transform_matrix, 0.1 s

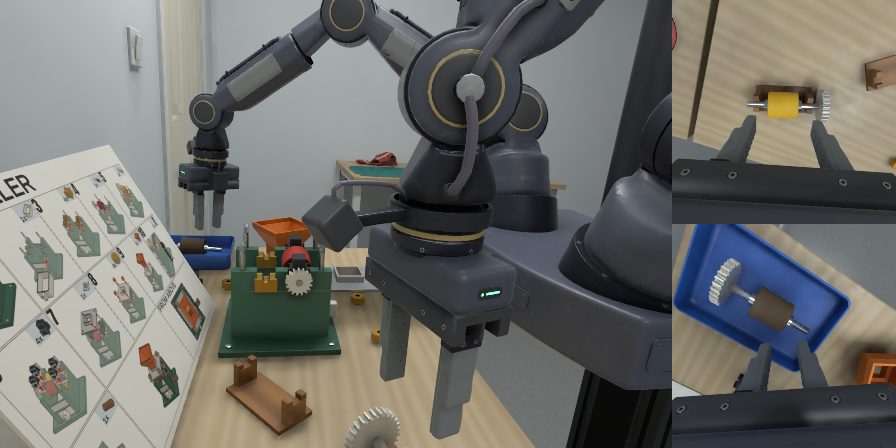R 607 -344 89, 5 0 -100, -81 -58 -4, 29. L 371 275 134, -1 0 -100, 28 -96 0, 60. Base. Camera 490 553 345, -16 -95 -27, -99 15 6
right matrix: 0.582 -0.812 0.053 0.607 -0.813 -0.583 0.002 -0.344 0.029 -0.044 -0.999 0.089; gripper: 0.029
left matrix: 0.959 0.283 -0.006 0.371 0.283 -0.959 -0.002 0.275 -0.006 0.000 -1.000 0.134; gripper: 0.060
base: 0.000 0.000 0.000

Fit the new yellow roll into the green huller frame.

right matrix: 0.704 -0.708 0.050 0.594 -0.709 -0.705 0.002 -0.338 0.034 -0.037 -0.999 0.092
left matrix: 0.949 0.315 0.002 0.362 0.315 -0.949 -0.004 0.276 0.001 0.004 -1.000 0.109
